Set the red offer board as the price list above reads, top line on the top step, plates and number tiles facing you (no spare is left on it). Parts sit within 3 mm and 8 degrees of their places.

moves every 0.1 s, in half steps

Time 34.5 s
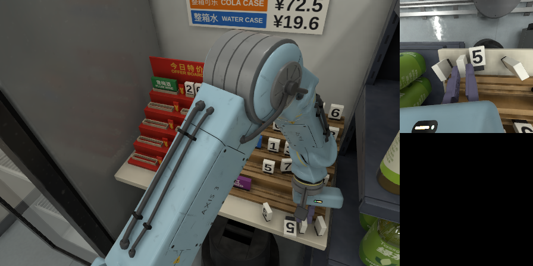C544 R549661332493594467402500521011e514546321

hold
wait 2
R500496500
R500488500
R497478503
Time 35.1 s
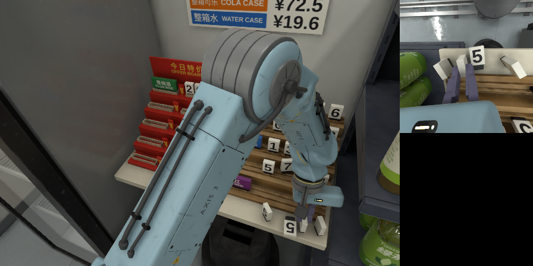C544 R549659332493594467402500521011e514545321

R489466517500502500500
R478456534500506500500
R466444553500518500500
R456436570501534502500
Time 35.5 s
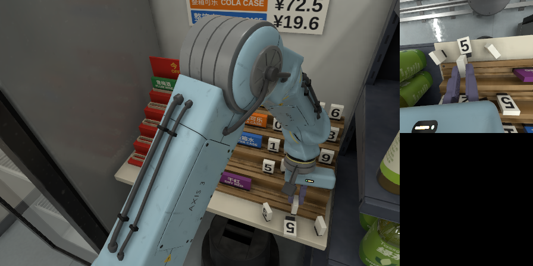C544 R543648341490594468405501531011e508541320

R451432580501548504500
R449430585501560504500
R446432591503564503500
R447436592503564503500
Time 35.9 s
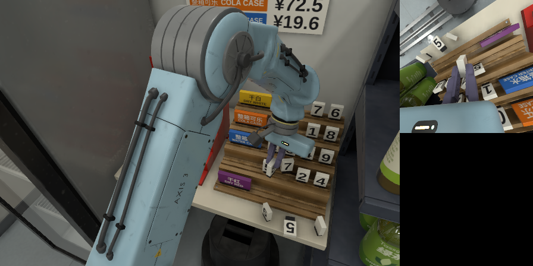C544 R531633360476594477428498569011e500538322

R450442594503564503500
R449446598503566503500
R450454602503564503500
R453460603505564502500
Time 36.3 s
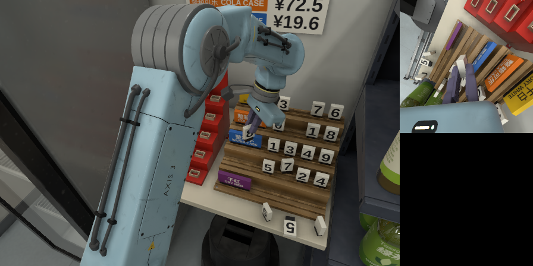C544 R520621382467594493470496595011e493538326

R454466607504564500500
R454470607504564500500
R454476611504564500500
R456480610504560500500
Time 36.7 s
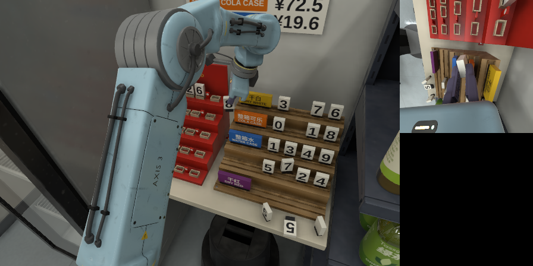C544 R510615406468594512518494598011e486541333

R459486603504548499500
R464494592504534499500
R472506568502520499500
R483516545502508499500
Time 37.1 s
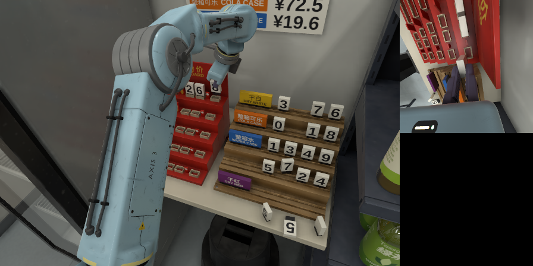C544 R502614423472594519539493592011e480549342

R492520524502502499500
R499522509
R501514502
hold
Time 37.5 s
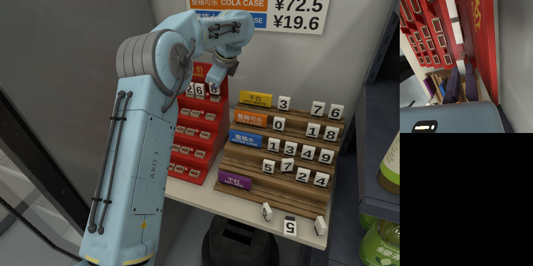C544 R502618426472594520540492591011e479552345

hold
R500506500
R500510500503500501500
R500514500
R502514499
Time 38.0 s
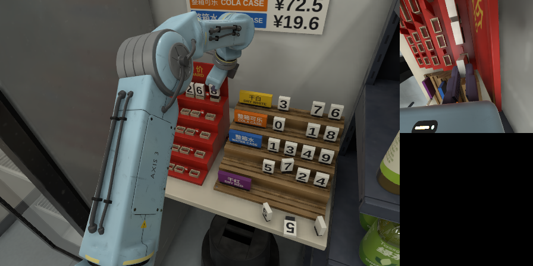C544 R502620426472593521540491591011e480552345

R500514500
R500512500
hold
R500502500
